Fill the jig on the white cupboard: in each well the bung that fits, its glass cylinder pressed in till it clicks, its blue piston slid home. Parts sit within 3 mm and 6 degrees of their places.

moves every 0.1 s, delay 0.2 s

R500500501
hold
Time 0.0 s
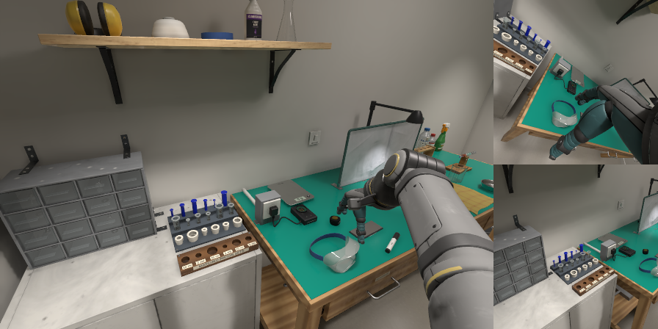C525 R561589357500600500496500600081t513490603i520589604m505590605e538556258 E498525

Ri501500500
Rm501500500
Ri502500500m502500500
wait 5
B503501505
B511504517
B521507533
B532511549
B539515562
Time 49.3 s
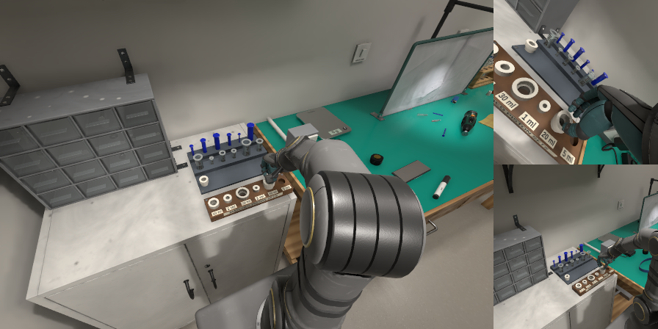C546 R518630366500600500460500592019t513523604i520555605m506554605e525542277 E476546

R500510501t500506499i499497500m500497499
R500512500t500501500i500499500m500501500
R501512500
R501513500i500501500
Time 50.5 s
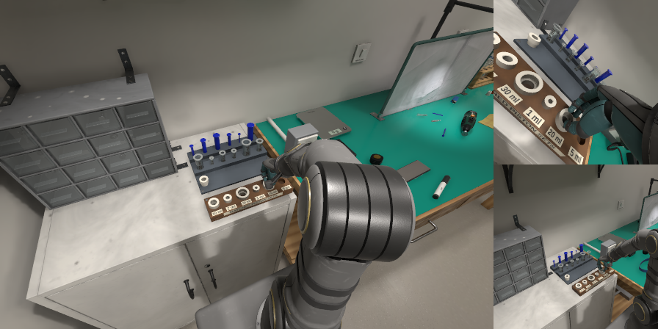C546 R518635367500600501460499592015t513527604i520554605m505554605e525542281 E476546

Rt500501500i500499500m500499500
Rt501503500
hold
hold
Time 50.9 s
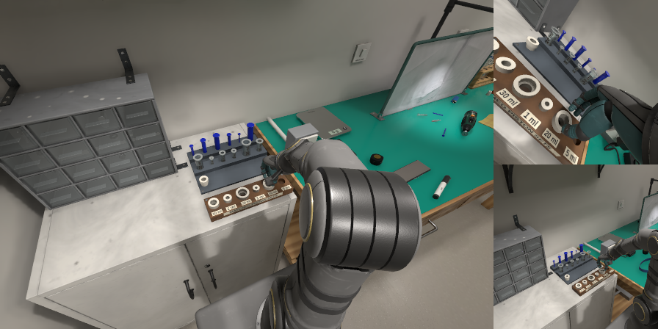C546 R518632367500600500460500592024t512520605i520557606m505558606e525542279 E476546

hold
R490499501t500495500i500505500m500504500
R478498503500501500500t500492500i500508500m500507500
R459495504500502500500
R443494506500503500500
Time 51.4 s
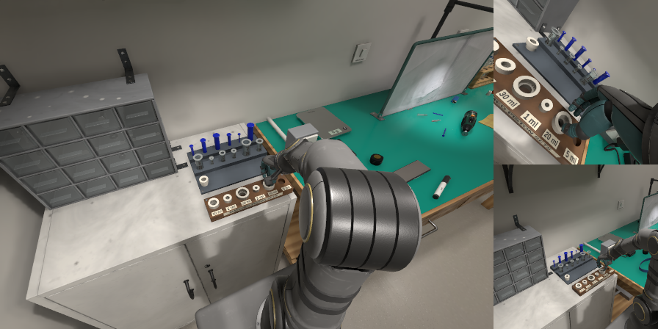C546 R518632367500600500460500592024t513521605i520557606m505558606e525542278 E476546

R433493507500503500500
R427493507
R426494507500503501500
R426496507
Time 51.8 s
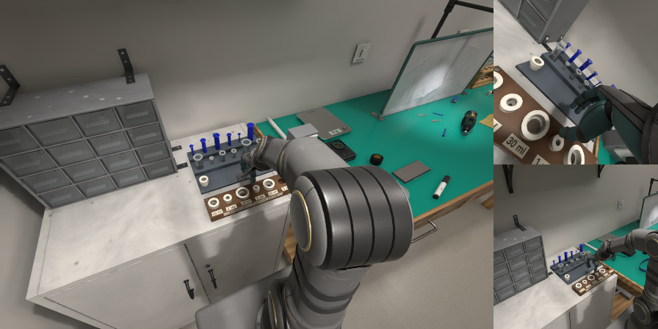C546 R499630368501600500462500593037t513515605i520564606m505564606e523542279 E476546

R430501507500503501500
R437506507501503501500
R453511505501503500500
R470512503501503500500
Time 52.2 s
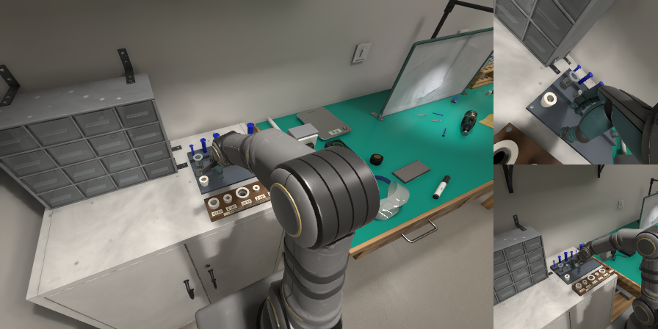C546 R478629370500600500464501593037t513515605i520564606m505564606e519543285 E476546

R486510502
R495505501
hold
hold
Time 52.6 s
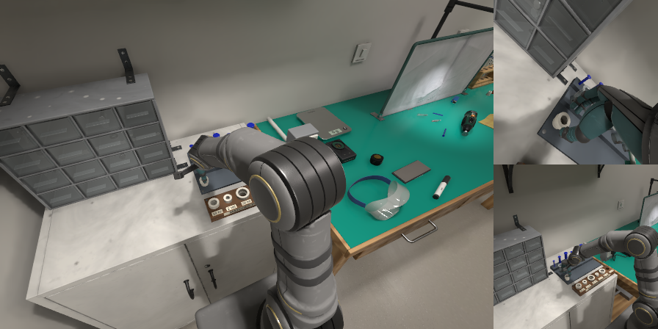C546 R465633371501600500467500595037t513515605i520564606m505564606e514545291 E476546

hold
hold
hold
R501500500
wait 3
R500505502
R500510503
R500514503
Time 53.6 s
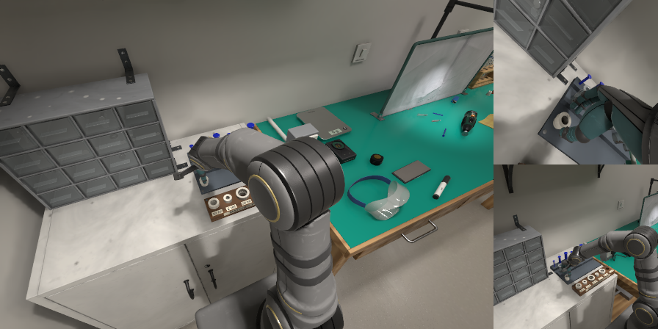C546 R465633371500600500468500595037t513515605i520564606m505564606e514545292 E476546

R500514502t500504500i500496500m500496500
R501511501t500507500i500494500m500494500
R501508501i500494500m500493500
Rt500505500i500493500m500493500
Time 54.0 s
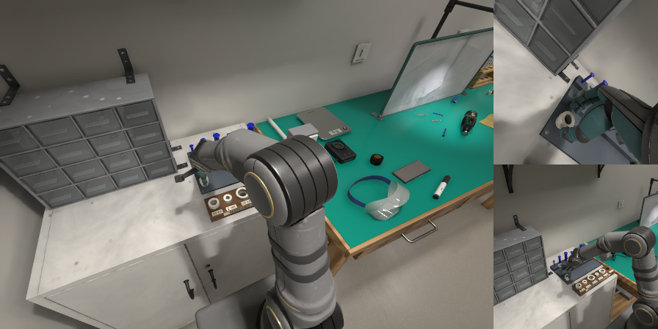C546 R465636372500600500468500595035t513515605i520563606m505563606e512546294 E476546

Rt500500499i500493499m500498499
Rt500502500i500498500m500498499
R501500500t500507498i500498499m500496498
R505494500t501509498i499498499
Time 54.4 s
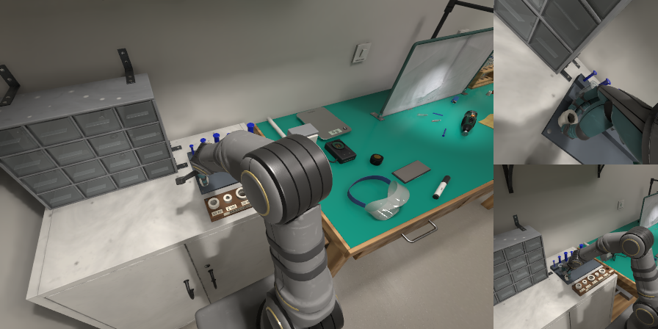C546 R465638372500600500467500595024t513520605i520556606m506557606e511547294 E476546

R511487500500499500500i499496499m500496499
R526479501
R541475501500498500500t500507499m500495499
R555476501
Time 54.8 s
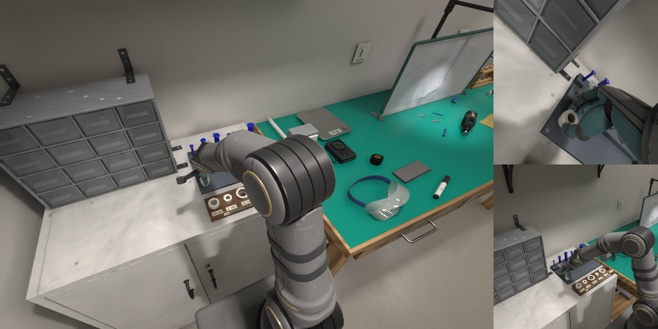C546 R465638372500600500468500595023t513521604i520556606m506557605e513546293 E476546

R561479501500498500500
R564484501499498500500
R565487501499497500500
R566490501
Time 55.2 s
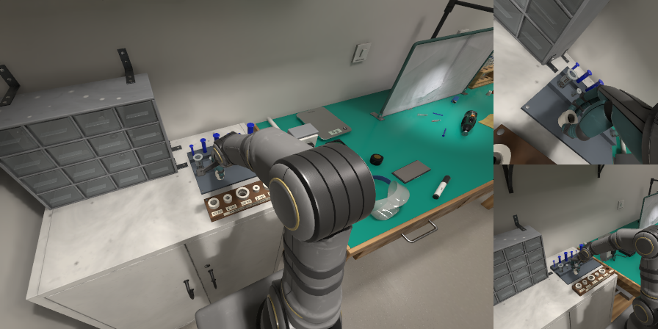C546 R481629372500600500466500594022t513521604i520556606m506556606e520543286 E476546

R567493500500497500500
R567496500
R566500500500497500500
R561505501
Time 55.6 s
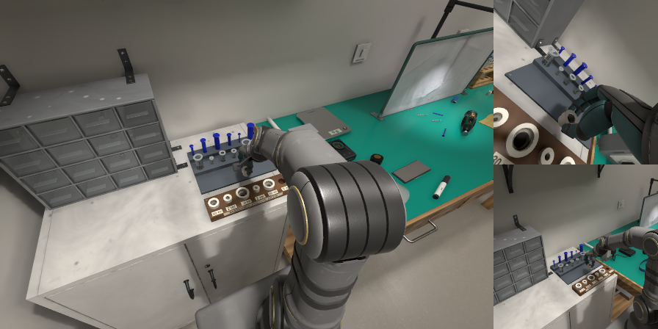C546 R503626372500600500464500593022t513521604i520556606m506556606e523542280 E476546

R553511501500498500500
R538514501500498499500
R523514501
R511510501
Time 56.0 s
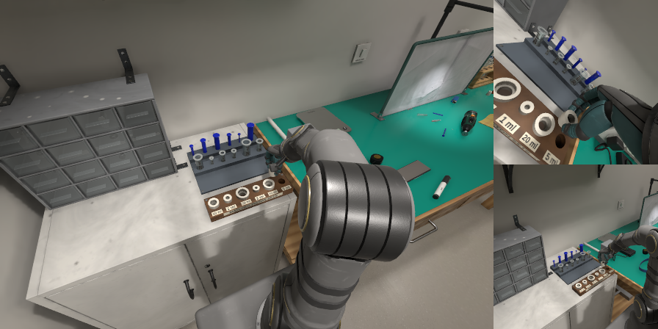C546 R521626372499600500461500592022t513521604i520556606m506556606e525542282 E476546

hold
R501502500
hold
hold
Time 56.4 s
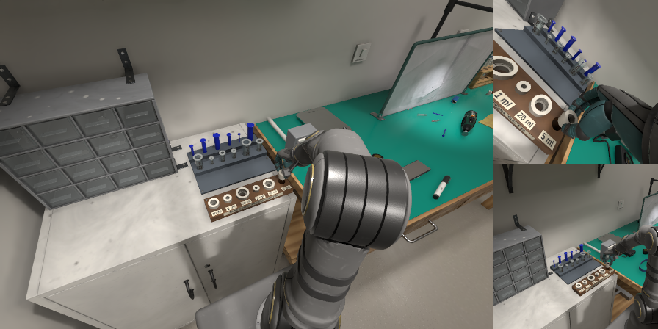C546 R529630372500600500460500592022t513521604i520556606m506556606e527543285 E476546

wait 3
R499500501
hold
hold
R499502500
R498504498500499499500
R498506498
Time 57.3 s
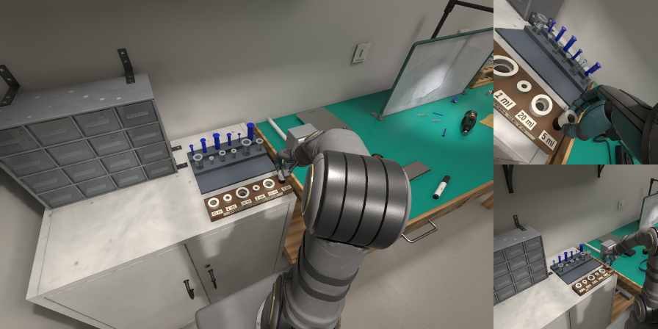C546 R529631372500600500460500592022t513521604i520556606m506556606e527543285 E476546

R499506499
R500506500
R500506500
R500506500
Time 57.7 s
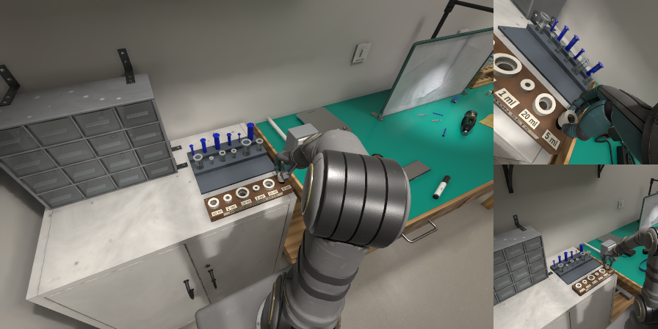C546 R529632372501600500459501591022t513521604i520556606m506556606e527543285 E476546

R500507501
hold
hold
hold
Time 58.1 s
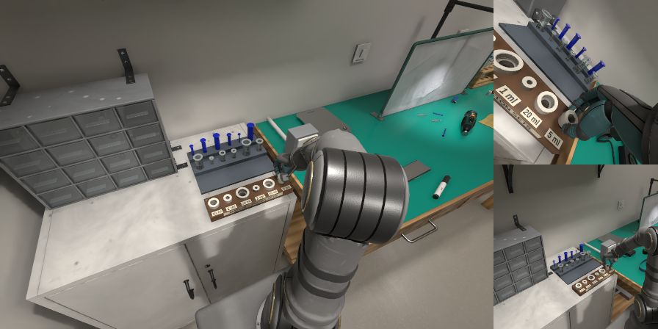C546 R529634372501600500459500591022t513521604i520555605m506556606e527543286 E476546

R500503500t501505499i500498499m499498499
Rt500502500i500499500m500499500
Rt500499500i500501500m500501500
R499500500t500499500i500502500m500502500
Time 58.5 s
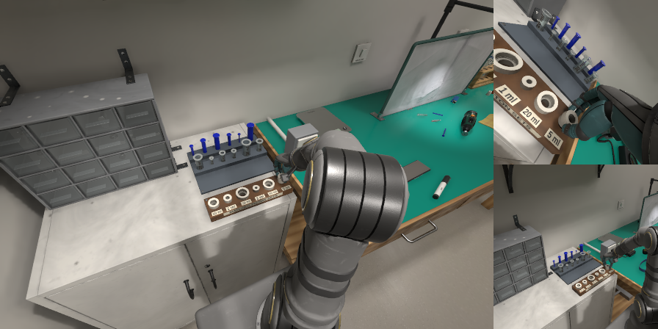C546 R529635372501600500459500591022t512521604i520555605m505556605e527543286 E476546

R499494500t500498500i500502500m500502500
R500488500t500498500i500503500m500502500
R500486501t500495500i500506500m500506500
R501488501t501504500i500497500m500496500
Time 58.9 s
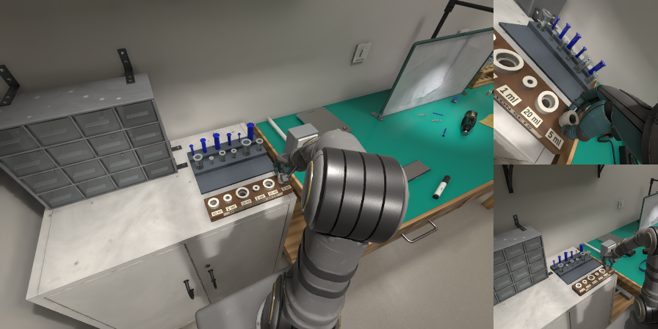C546 R529634371501600500459501591026t512519605i520557605m506558606e527543286 E476546

R500491500t501507500i500494500
R501493500500500501500t501512500i500489500
R501494499t500506500i500494500m500494500
R501496500t500505500i500496500m500494500
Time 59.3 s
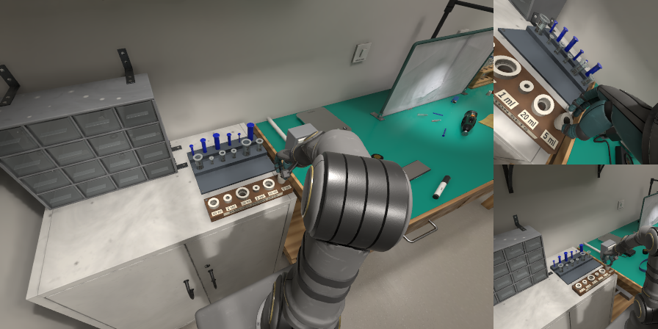C546 R529630371501600500459501591021t513522605i520555606m506556606e526543284 E476546

R500497500t500503499i500498499m500497499
Rt500508498i499495499m500496498
Rt500501500i500499500m500499500
R500501501i500501500
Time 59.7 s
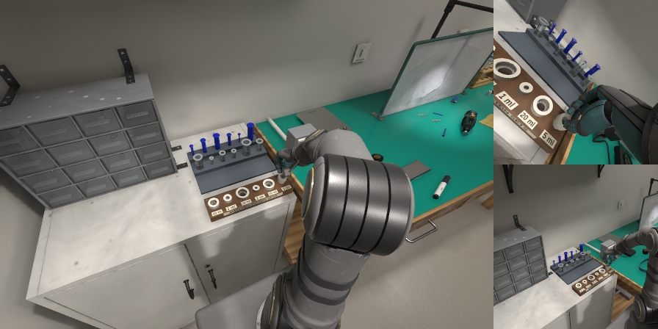C546 R529629371500600500459500591008t513529604i520549605m506550605e526543283 E476546

R500502501
R501503501
R500504500
R500505500
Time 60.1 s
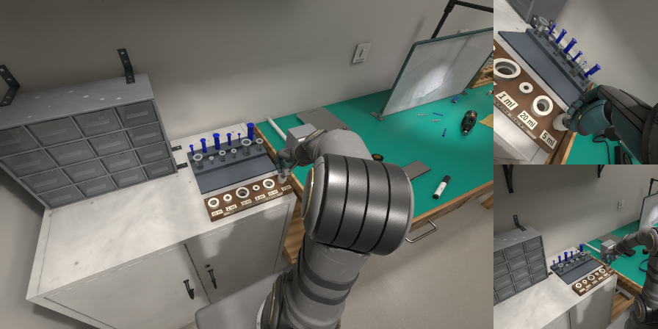C546 R529629371500600500459500591007t513530604i520549605m506549606e526543283 E476546

R500508500
R500510501
R500512501
R500513501
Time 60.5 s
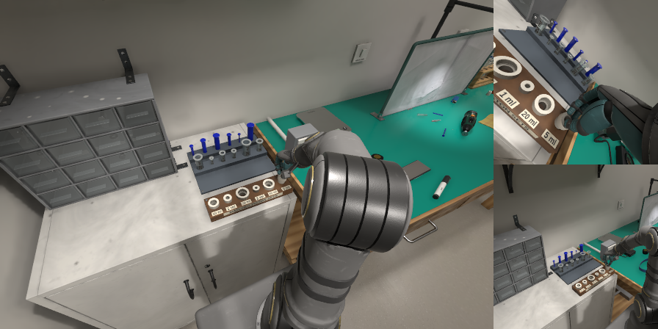C546 R529631371500600500459500591007t513529604i520549605m506549606e527543284 E476546

R500515500
R501515499t499500500i500501501
R501512499
R501509500m500501500
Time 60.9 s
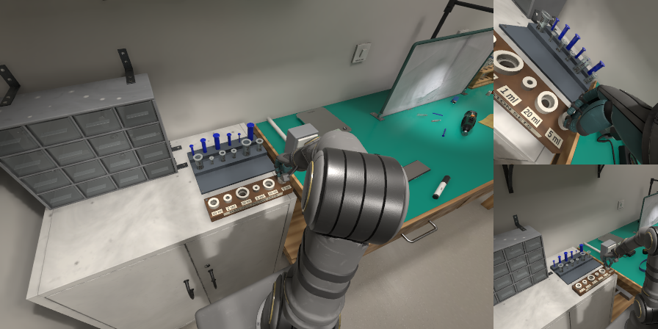C546 R529634371500600500459500591008t514529605i520549605m506549605e527543286 E476546

R501505501i501500500
R500501501t498497500i501502500m500502500
R500495501i501503500m500503500
R500489501t498496500m500502500
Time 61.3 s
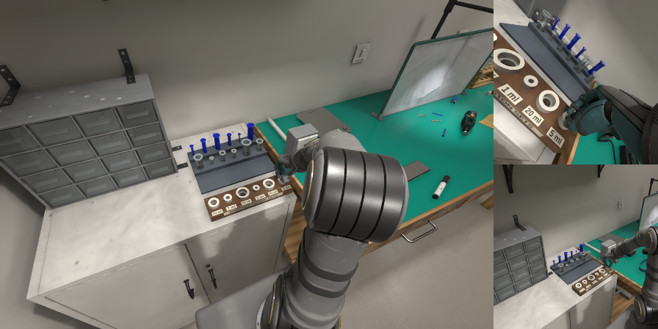C546 R529635372500600501459500591007t514530604i520550605m506550605e527543287 E476546

R500488501t499498500
Ri499500500
Rt501501500
hold
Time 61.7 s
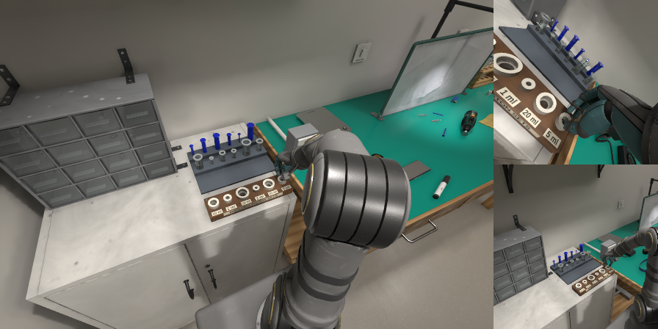C546 R529632371500600500459500591013t512526604i521552605m506552605e527543285 E476546

hold
R497497507t500494500i500506500m500506500
R494494515t500488500i500511500m500511500
R487489529500501500500
R482485541
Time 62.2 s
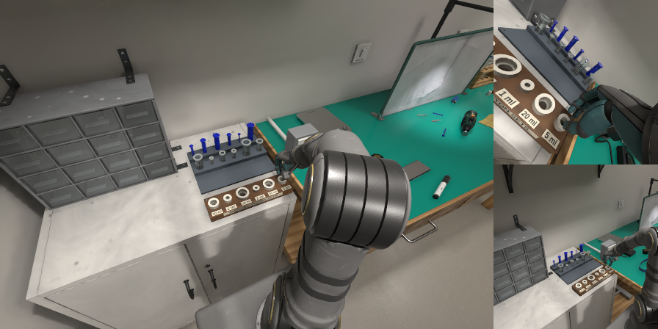C546 R529632371500600500459500591015t513526604i520553605m506553605e527543285 E476546

R478482551
R476481555
R475482557
R474484556
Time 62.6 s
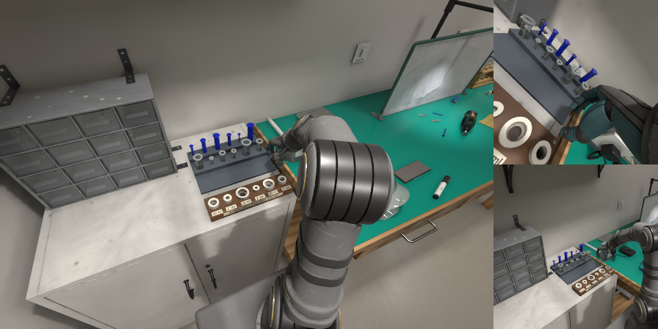C546 R523626385500600500460501592035t513516604i520563605m506563605e527544291 E476546

R476489553
R479496547
R485503534
R491507521
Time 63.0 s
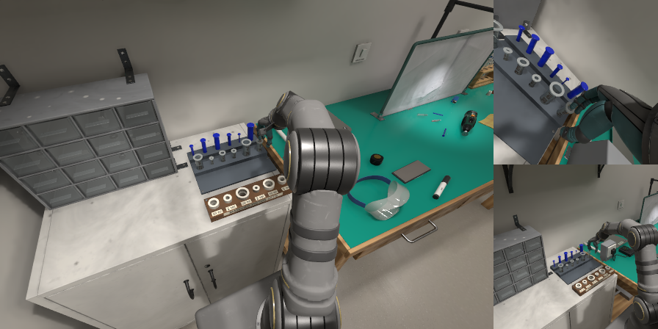C546 R515622403500600499460501592035t513515604i520563605m506563605e525550304 E476546

R496507510
hold
hold
hold
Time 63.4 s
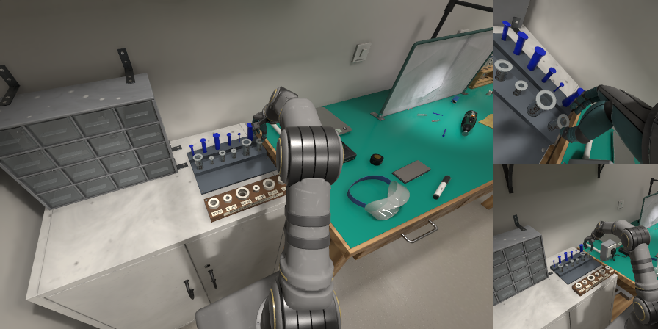C546 R512624410500600500460500592035t513515604i520563605m506563605e523555312 E476546

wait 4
R501499499
hold
hold
R500500500
